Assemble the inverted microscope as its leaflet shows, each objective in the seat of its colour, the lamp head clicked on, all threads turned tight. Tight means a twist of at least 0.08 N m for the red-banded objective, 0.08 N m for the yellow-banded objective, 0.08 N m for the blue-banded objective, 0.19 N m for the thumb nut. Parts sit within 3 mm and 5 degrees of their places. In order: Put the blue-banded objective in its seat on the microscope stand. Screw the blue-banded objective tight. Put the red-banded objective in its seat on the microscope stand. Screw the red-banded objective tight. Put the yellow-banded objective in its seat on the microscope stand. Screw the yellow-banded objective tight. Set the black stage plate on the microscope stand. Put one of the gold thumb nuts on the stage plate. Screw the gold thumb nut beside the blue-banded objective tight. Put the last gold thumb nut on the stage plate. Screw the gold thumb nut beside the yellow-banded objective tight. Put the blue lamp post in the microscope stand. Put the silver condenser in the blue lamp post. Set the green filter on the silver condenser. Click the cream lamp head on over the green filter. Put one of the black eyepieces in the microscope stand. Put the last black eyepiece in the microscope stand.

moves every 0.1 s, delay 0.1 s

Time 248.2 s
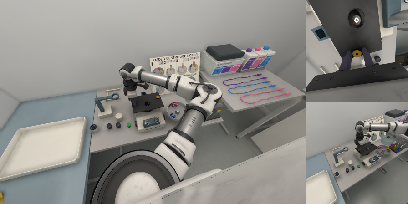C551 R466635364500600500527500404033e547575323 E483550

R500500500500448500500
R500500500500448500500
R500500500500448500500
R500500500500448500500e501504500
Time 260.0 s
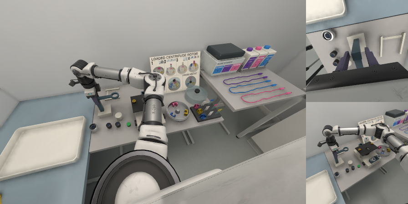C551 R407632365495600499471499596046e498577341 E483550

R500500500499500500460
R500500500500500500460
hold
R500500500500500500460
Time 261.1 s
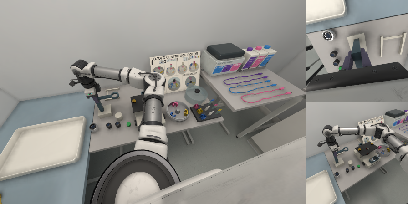C551 R407631365495600499471500596024e498576341 E483550

R502477500
R503471501500503500500
R507467502500507499500
R517462505500514499500
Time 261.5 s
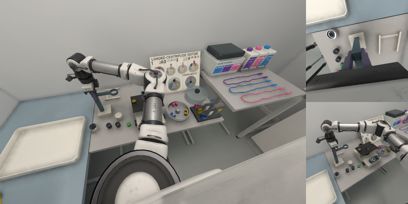C551 R408622365495600499472500596024e498572341 E483550

R528459509499520499500
R537461512499524499500
R541467514499527499500
R544471515499529499500
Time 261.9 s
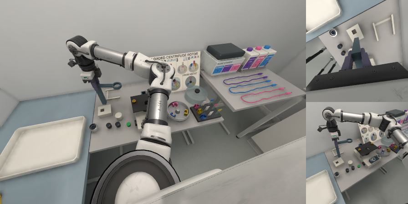C551 R421604369496600500505501600024e509561339 E483550

R545473515499530498500e530474487
R546474516499530498500e527472486
R546476517499530498500e526479486
R548481517499531499500
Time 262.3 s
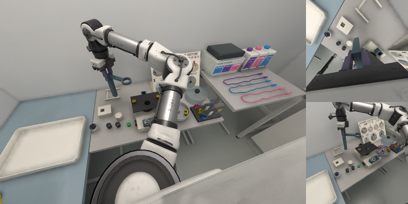C551 R441592376498600500548502588024e521551333 E483550

R549487518499531499500
R550496518499529499500
R549506518500528498500
R547518518500526498500
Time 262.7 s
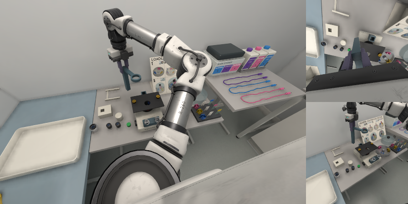C551 R462589384498600499582502558024e533549327 E483550

R542525516500523499500
R531527511500518500500
R520523507500512500500
R509516503500506500500
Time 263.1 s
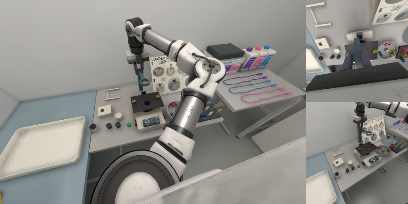C551 R477598390500600500595500531024e539553324 E483550

R503509501
R500504500
hold
hold
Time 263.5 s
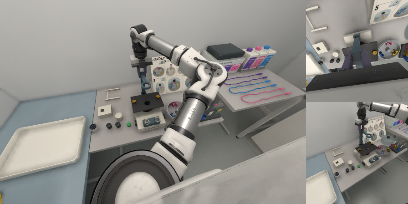C551 R480603391500600500597500526024e541555324 E483550

hold
R499502500500500499500
R500505500
R500505500
R501503500
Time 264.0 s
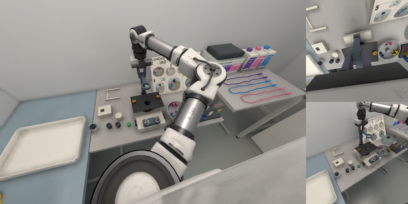C551 R480605391501600500596499526024e541556324 E483550

hold
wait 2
R500500500
hold
R500501499
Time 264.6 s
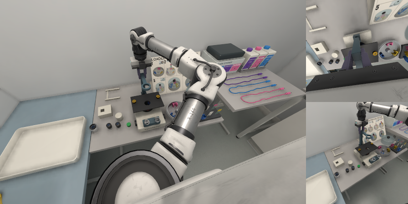C551 R480606391500600500596500526024e541556324 E483550

R500502499
R500503500
R500504500
R500505500
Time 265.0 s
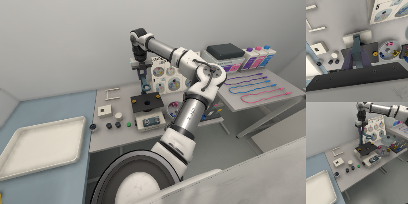C551 R480607391501600500596499526024e541557324 E483550

R500505500500500500500
R500505500
R500505500
R500505500
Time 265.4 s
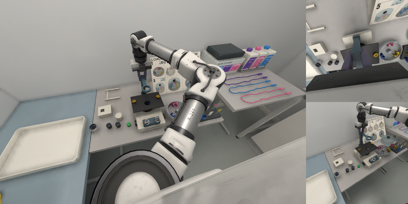C551 R480609391501600500596499526024e541558324 E483550

R500505500
R500505499
R500505499
R500505500
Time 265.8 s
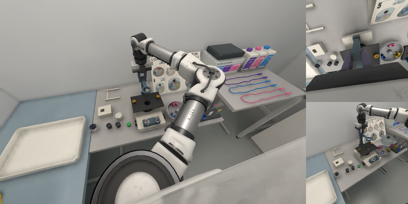C551 R480612390501600500596499526024e542559324 E483550

R500505500
R500505500
R500504500
R500504500
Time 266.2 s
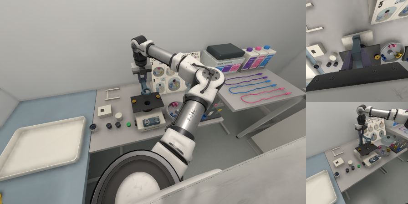C551 R480615391501600500596499526024e542560324 E483550

R500505500
R500505500
R500505500
R500505500
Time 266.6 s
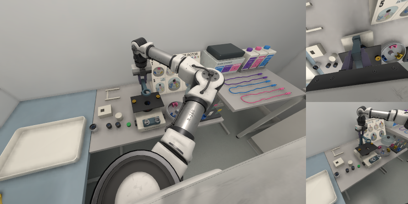C551 R480617391501600500596499526024e542561324 E483550

R500505500
R500504500
R500503500
R500502500
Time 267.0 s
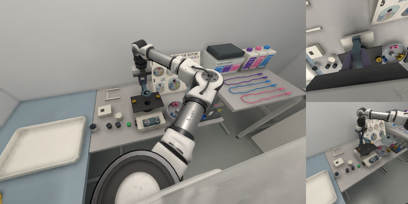C551 R480619391501600500596499526024e542562325 E483550

hold
hold
R500500500
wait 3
R500500500500500500540
R500500500500500500540
R500500500500500500540
R500500500500500500540
R500500500500500500540
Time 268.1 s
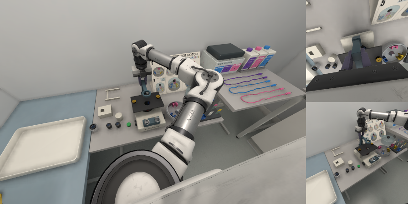C551 R480619391501600500596499526024e542562325 E483550

R500500500500500500533
hold
hold
hold
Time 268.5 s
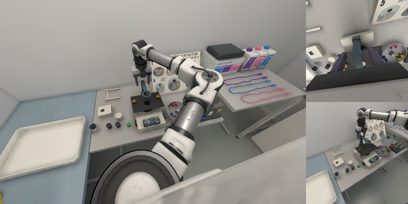C551 R480619391501600500596499526069e542562325 E483550

hold
R500498500
R500493500
R500485500
R499478499
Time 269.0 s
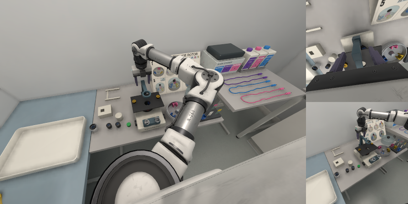C551 R480618391501600501596499526069e542562325 E483550

R494474498501500500500
R481472496502498501500
R468477492502497502500
R458486490503496502500
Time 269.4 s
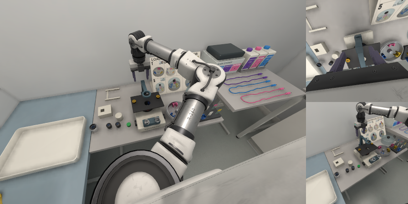C551 R476607390500600502596499527069e540556325 E483550

R454498489504496502500
R456512489505496503500
R460524489505496503500
R463532489505495503500
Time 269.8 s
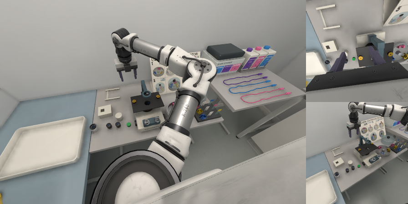C551 R455607385496600509594501534069e532556329 E483550

R467533490505496503500
R473530492504497502500
R479525494502498502500
R485519496501498501500
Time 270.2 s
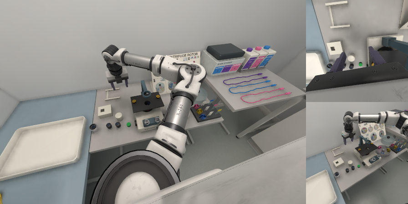C551 R443619381492599514592502539069e529561332 E483550

R491512498501499501500
R496505499
hold
hold
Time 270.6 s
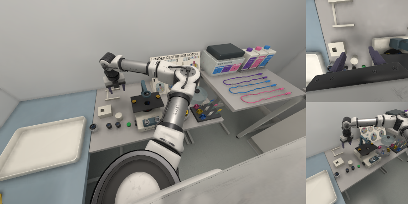C551 R439625380491598515592502540069e527564333 E483550

B498500500
B488500501
B473501503
B458502505
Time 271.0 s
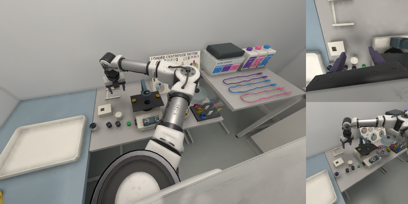C551 R439625379491598515592502540069e527564334 E483550

B448502506
B443502506
B444502506
B451502505
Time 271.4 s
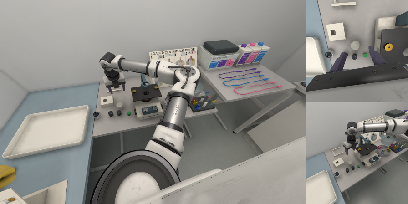C551 R439625380491598516592502540069e527564333 E483550

B463501504
B477501503
hold
hold
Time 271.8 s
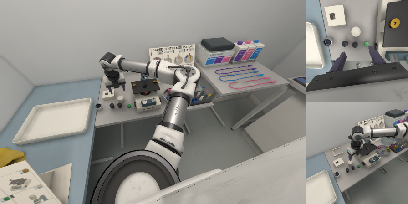C551 R439625380491598516592502540069e527564334 E483550

hold
hold
hold
hold
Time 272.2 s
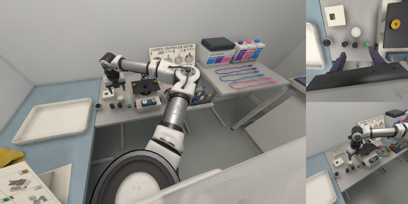C551 R439625380491598516592502540069e527564333 E483550

hold
R490503496501499500500
R479507491502498501500
R466511486503497502500
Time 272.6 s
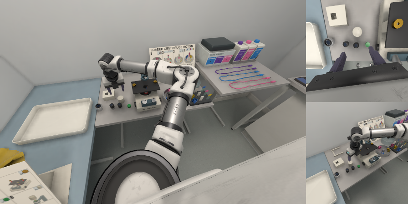C551 R436626379490598516591502541069e526564334 E483550

R456515484504497502500
R452519484506496502500
R453523487506495502500
R456527491506495503500
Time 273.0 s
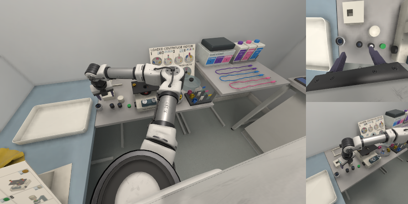C551 R415634371486596523588501547069e512568339 E483550

R459531495506496503500
R466531498505496502500
R474527500504497501500
R484519501503498501500
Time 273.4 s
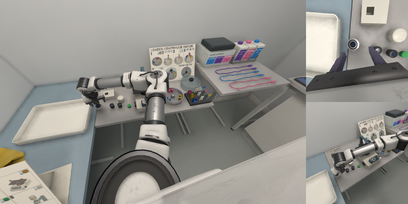C551 R401646370482594529585500552069e502573341 E483550

R492511501
R498505501
hold
hold
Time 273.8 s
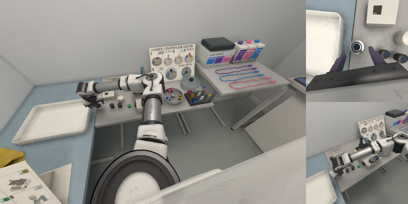C551 R398650370481593530585500553069e497577341 E483550

hold
R499506503
R497513505
R496517505
R496516505501500500500
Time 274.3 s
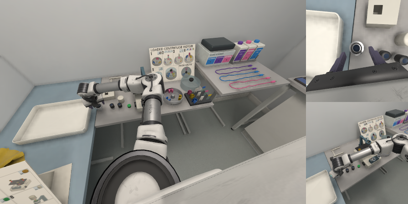C551 R397653371481593530585500553069e496578341 E483550

R497512504
R498508503
hold
R500501500
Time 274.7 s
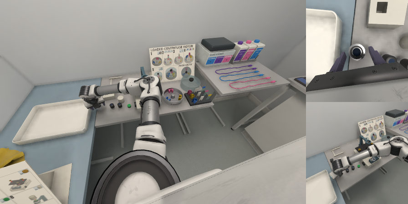C551 R396658373481593531585499553069e494581341 E483550

hold
hold
R500500500500500500460
R500500500500500500460
R500500500500500500460
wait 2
